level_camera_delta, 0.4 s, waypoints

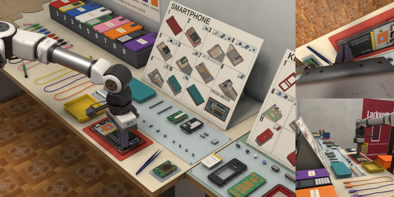R -115 924 1145, 0 100 1, -49 -1 87, 4. Camera 949, -3 56 83, 100 5 0

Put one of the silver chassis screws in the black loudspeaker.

R501500504501608500502
